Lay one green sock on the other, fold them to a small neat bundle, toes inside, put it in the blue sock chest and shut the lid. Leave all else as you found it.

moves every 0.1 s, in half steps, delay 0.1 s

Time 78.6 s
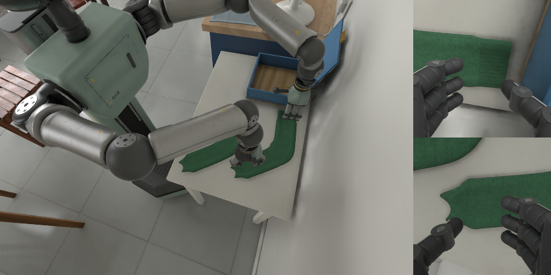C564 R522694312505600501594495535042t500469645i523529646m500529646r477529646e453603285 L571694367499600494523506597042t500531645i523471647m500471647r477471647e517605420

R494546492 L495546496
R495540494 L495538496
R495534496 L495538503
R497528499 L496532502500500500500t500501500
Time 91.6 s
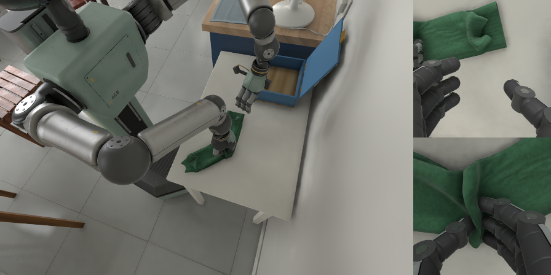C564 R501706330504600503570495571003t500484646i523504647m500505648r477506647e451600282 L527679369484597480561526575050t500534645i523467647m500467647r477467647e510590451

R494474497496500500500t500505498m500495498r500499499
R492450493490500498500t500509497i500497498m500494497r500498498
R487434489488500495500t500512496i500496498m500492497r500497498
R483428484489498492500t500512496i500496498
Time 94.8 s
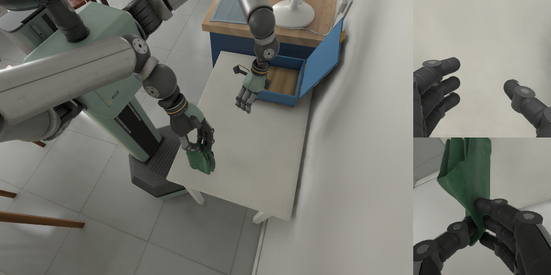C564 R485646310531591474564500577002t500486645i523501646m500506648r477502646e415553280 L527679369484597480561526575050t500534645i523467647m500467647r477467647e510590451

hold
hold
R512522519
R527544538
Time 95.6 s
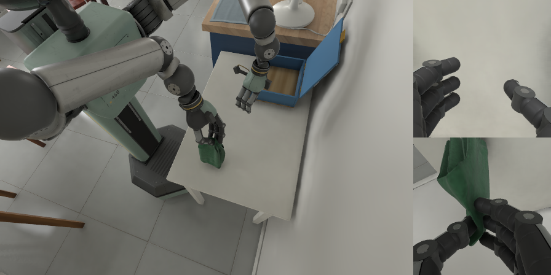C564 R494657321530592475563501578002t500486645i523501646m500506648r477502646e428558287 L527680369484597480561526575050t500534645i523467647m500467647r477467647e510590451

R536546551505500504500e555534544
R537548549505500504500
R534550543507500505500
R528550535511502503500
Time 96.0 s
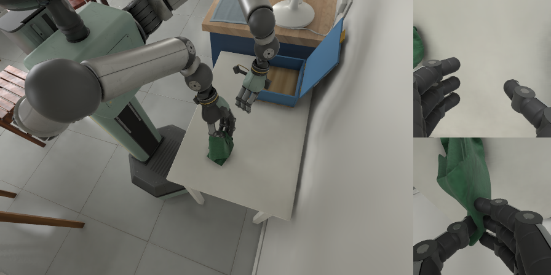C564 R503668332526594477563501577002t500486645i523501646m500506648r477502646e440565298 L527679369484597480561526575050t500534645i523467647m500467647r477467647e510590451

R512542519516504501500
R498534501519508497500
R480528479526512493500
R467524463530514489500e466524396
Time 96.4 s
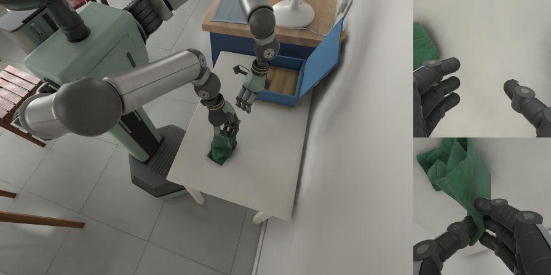C564 R505677335525596488567492574002t500486645i523501646m500506648r477502646e445573295 L527679369484597480561526575050t500534645i523467647m500467647r477467647e510590451

R458524454532516488500e450528384
R454528452531518486500e441540384
R453534453531518486500e433552386
R454536456531516486500e429558395
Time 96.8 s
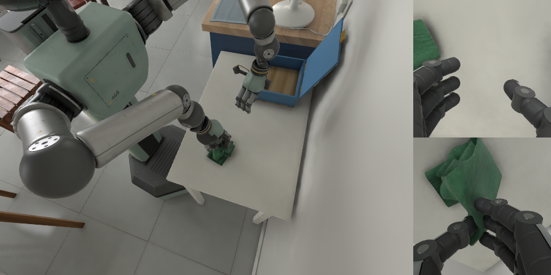C564 R497683325535594506573469560002t500487645i523501646m500506648r477502646e435580272 L527679369484597480561526575050t500534645i523467647m500467647r477467647e510590451

R457540457528516488500
R459542461524514490500
R462542466519512492500
R467540472515508494500
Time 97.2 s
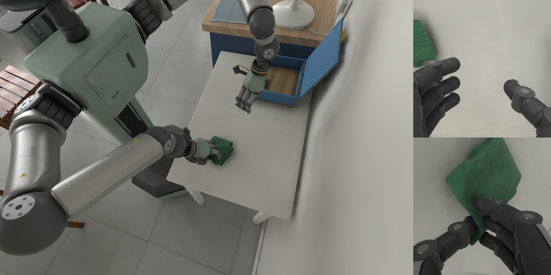C564 R488692317544588520576452544002t500487645i523501646m500506648r477502646e420592252 L527679369484597480561526575050t500534645i523467647m500467647r477467647e510590451

R473538478511504494500
R479532482506504495500
R488520490503502496500
Re500502500
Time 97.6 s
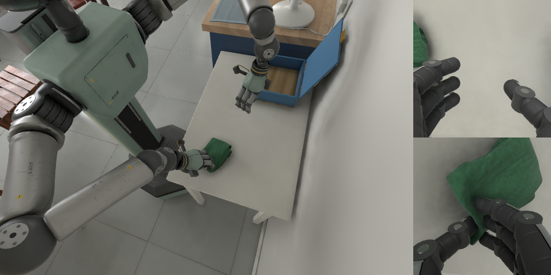C564 R483700313548584524575446538002t500487645i523501646m500507649r477502646e409603243 L527679369484597480561526575050t500534645i523467647m500467647r477467647e510590451

R498500501
hold
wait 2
R500498500
R503498501
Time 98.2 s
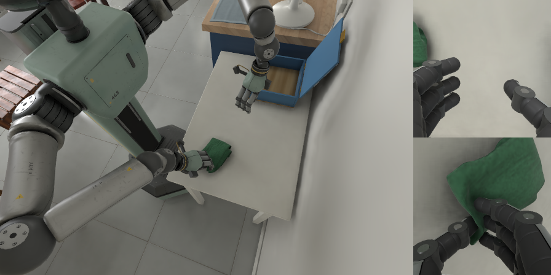C564 R483700313548584524575446538002t500487645i523501646m500507649r477502646e409603243 L527679369484597480561526575050t500534645i523467647m500467647r477467647e510590451

R501498502
hold
hold
R497498499t500508496i500498498m500492496r500499499 L481500485
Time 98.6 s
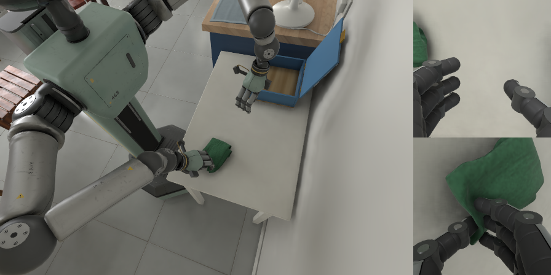C564 R484700313548584524575446538002t500487645i523501646m500507649r477502646e409603243 L527679369484597480561526575050t500534645i523467647m500467647r477467647e510590451

R496496500t500502498i500506500m500500497r500507500 L465504468
R495496498t500493500i500516501m500511498r500516501 L456506460
R494494497t500488500i500519501m500514498r500517501 L459506461
R494492497t500487501i500517501m500515500r500515501 L458506463
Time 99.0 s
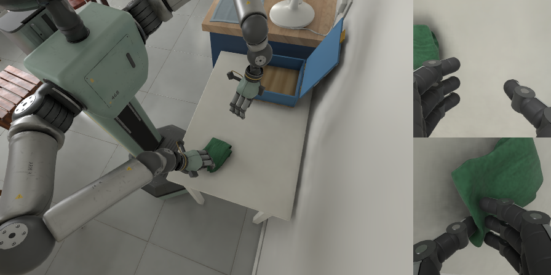C564 R483700313548584524575446538006t500486644i523506646m500510647r477508646e408603243 L521680363484597480561526575050t500534645i523467647m500467647r477467647e511590448

R493490499t500492500m500509500 L458504463
R490484498t500497500i500505500m500504500 L458504463e506496465
R488476495 L460506462e506496463
R485466492 L460504462e506500463
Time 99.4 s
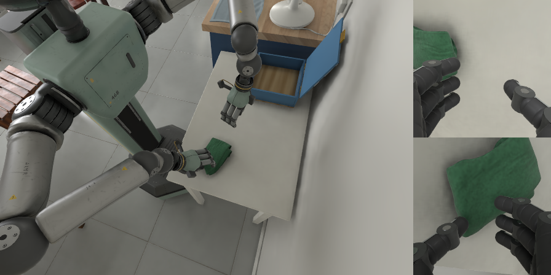C564 R481697312548584524575446538030t500475645i523523647m500523646r477522647e406602242 L512682354484597480561526575050t500534645i523467647m500467647r477467647e512590441

R483456489 L457504461e507504462
R484448474496500509500 L458504463e506502461
R485446458490500519500 L461506464e505504457
R488448447487500523500 L461506464e503504458
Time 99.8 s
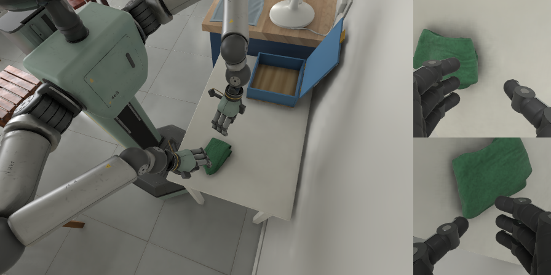C564 R478689309547585523576448539030t500475645i523523647m500523646r477523647e400596241 L504683347484597480561526575050t500534645i523467647m500467647r477467647e513590433

R488456443486500525500 L460506462e503504458
R487464441487500527500 L460506462e502504456
R487472446486500525500 L462506466e501504459
R491484466490500516500 L476502481
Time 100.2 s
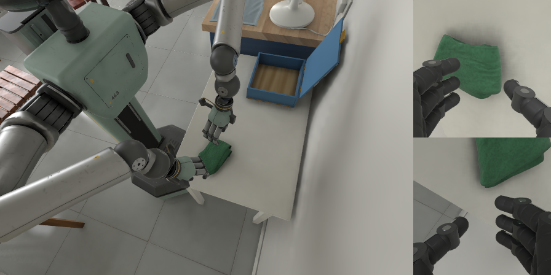C564 R475679295528595514585469543030t500475645i523523647m500523646r477523647e398585245 L494685337484597480561526575050t500534645i523467647m500467647r477467647e514591424

L490498494
hold
L499498503
hold
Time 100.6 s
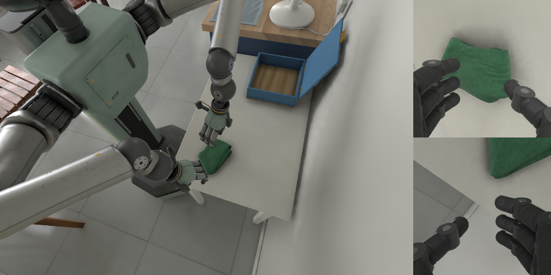C564 R474678292523597511586474544030t500475645i523523647m500523646r477523647e399583246 L492685336484597480561526575050t500534645i523467647m500467647r477467647e514591421

hold
R499500503 L499500503
L502498504
hold
L499498503
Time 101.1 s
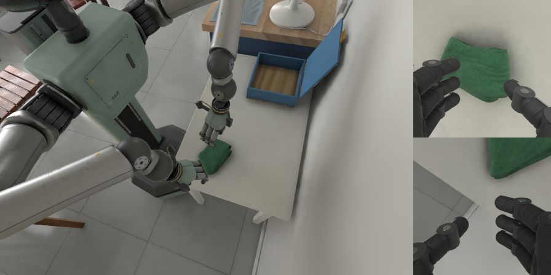C564 R474678292523597511586474544030t500475645i523523647m500523646r477523647e399583246 L493685336484597480561526575050t500534645i523467647m500467647r477467647e514591421

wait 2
L515524499500496500500
L528550497500490500500
L528562497500490500500
L521560498500494500500
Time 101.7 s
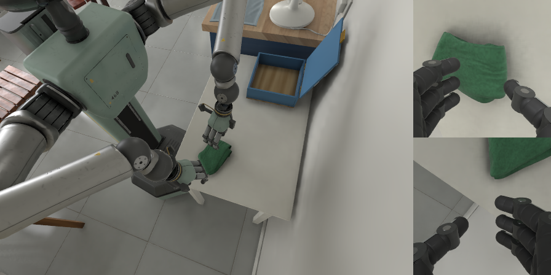C564 R474678292523597511586474544030t500475645i523523647m500523646r477523647e399583246 L496691335484597479558526577050t500534645i523467647m500467647r477467647e515595421

L512556501500496500500e507530487
L503546501
L498528501
hold
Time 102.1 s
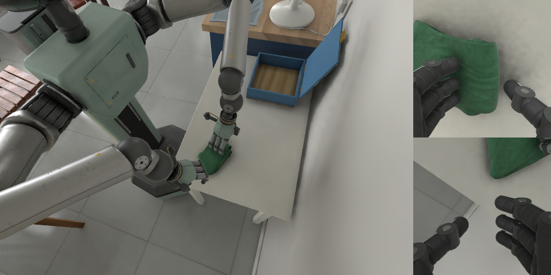C564 R474678292523597511586474544030t500475645i523523647m500523646r477523647e399583246 L499703335485597479556526579050t500534645i523467647m500467647r477467647e516601418

hold
hold
L498500501t500498500i500502500m500502500r500502500
L496498497t500494500i500505500m500505500r500505500
L495498496m500505500
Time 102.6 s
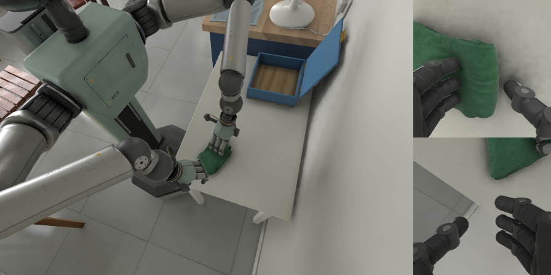C564 R474678292523597511586474544030t500475645i523523647m500523646r477523647e399583246 L499704334485597479556526579048t500533645i523468647m500468647r477468647e517602418

L494498497t500494500i500505500m500505500r500505500
L495498498t500494500i500505500m500505500r500505500
L496498497t500493499i500505500m500506500r500505500
L496498497t500494499i500505500m500505500r500505500
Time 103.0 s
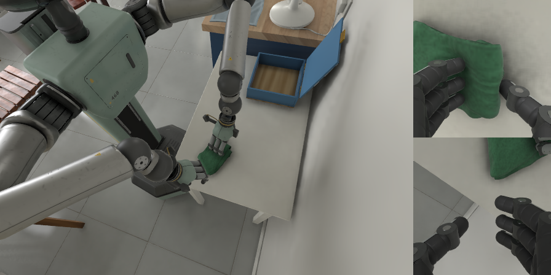C564 R474678292523597511586474544030t500475645i523523647m500523646r477523647e399583246 L498704333485597479556526579036t500527646i523473647m500474647r477473647e516602417

L495500498t500494500i500505500m500505500r500505500
L495500498t500495500i500505500m500506500r500505500
L496498497t500495500i500505500m500506500r500505500
L496498497t500494500i500506500m500506500r500505500
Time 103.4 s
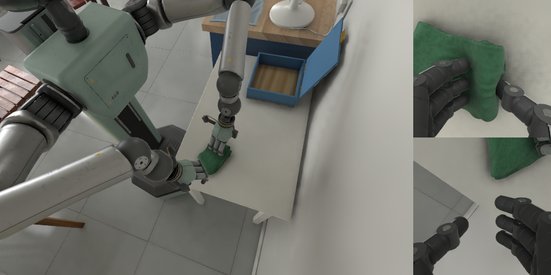C564 R474678292523597511586474544030t500475645i523523647m500523646r477523647e399583246 L497703332485597479556526579024t500520645i523479647m500479647r477479647e516602416

L496498497t500495500i500506500m500506500r500505500
Lt500495500i500506500m500506500r500505500
Lt500494500i500506500m500506500r500505500
L498500501t500494500i500506500m500507500r500506500
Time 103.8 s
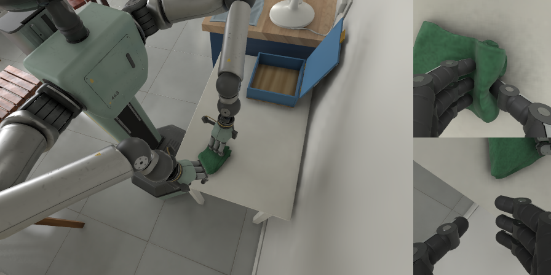C564 R474678292523597511586474544030t500475645i523523647m500523646r477523647e399583246 L497703332485597479556526579014t500516645i523485647m500484647r477483647e516602415

Lt500494500i500506500m500507499r500506500
Lt500493499i500507499m500509498r500507499
Lt500497499i500507499m500504498r500507499
Li500507499r500507499
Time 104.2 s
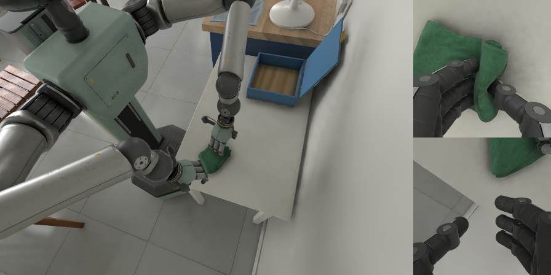C564 R474678292523597511586474544030t500475645i523523647m500523646r477523647e399583246 L497703332485597479556526579009t500513647i523490647m500487648r477487647e516602415

Li500507499r500507499
Li500507499r500508499
Li500508499m500502499r500508499
Lt500494498i500503498m500503499r500504498
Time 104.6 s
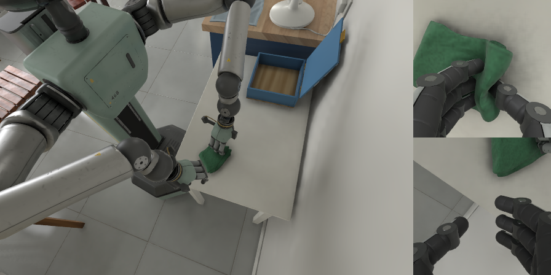C564 R474678292523597511586474544030t500475645i523523647m500523646r477523647e399583246 L497703331485597479556526579010t500515647i523494648m500487647r477491648e516602415

Lt500490496i500505497m500505498r500505497
Lt500487495i500506497m500507498r500507497
Lt500487495i500507497r500507497
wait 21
L499488503
L499474503
L499468503
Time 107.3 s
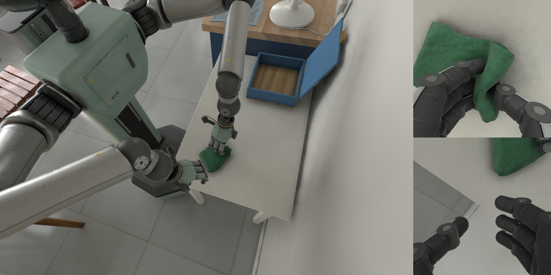C564 R474678292523597511586474544030t500475645i523523647m500523646r477523647e399583246 L497702332485597479556526579008t500513646i523495647m500487647r477492647e516601415

L498466501
L500466500
L500468500
L501478502
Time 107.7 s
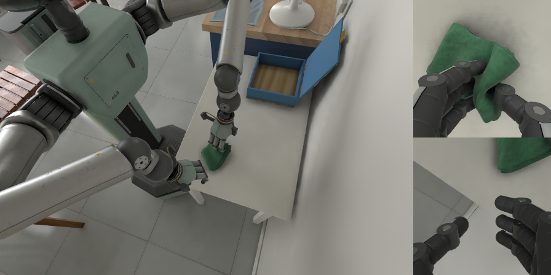C564 R474678292523597511586474544030t500475645i523523647m500523646r477523647e399583246 L497695332485597479556526579008t500512646i523496647m500487648r477493647e515598417

hold
hold
hold
hold
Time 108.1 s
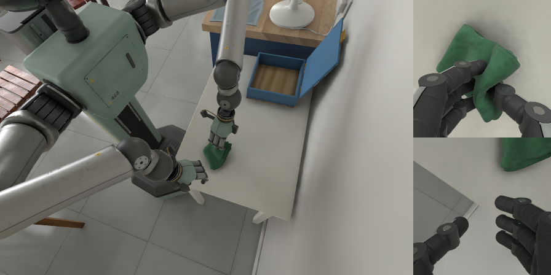C564 R474678292523597511586474544030t500475645i523523647m500523646r477523647e399583246 L497693332485597479556526579008t500512646i523496647m500487648r477494647e515596417

hold
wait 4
R499498503 L498496501e498492496
R499488503e505488502 L498488501e498484496
R499474503e505474502 L496474502e499474498
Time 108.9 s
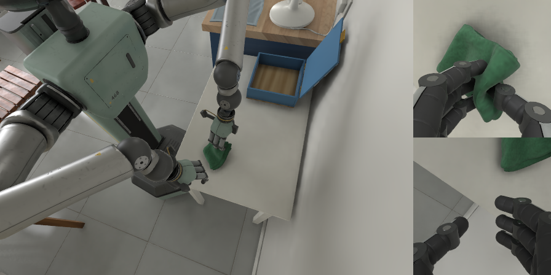C564 R474678292523597511586474544030t500475645i523523647m500523646r477523647e399583246 L497692332485597479556526579008t500512646i523496647m500487648r477494647e515596417

R498458501e503462501 L497458504e500464500
R496448502e501456502 L499448503e500456500
R499446503e501454502 L498446501e500454500
R499452503e503458501 L498452501e499458498
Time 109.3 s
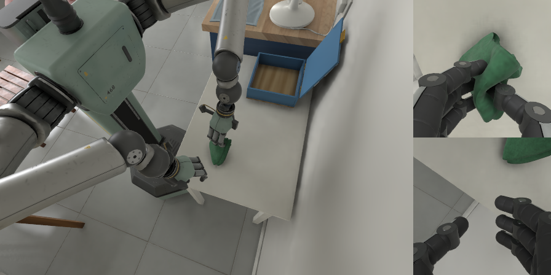C564 R474669292523597511586474544030t500475645i523523647m500523646r477523647e399575247 L497683332485597479556526579008t500512646i523497646m500487648r477494647e515588417

R498456501e503460501 L499456503e500460500
R498458501e504460500 L501458502e501460497
R499458503e504458500 L498456501e501458497
R499458503e505460502 L498458501e501460497
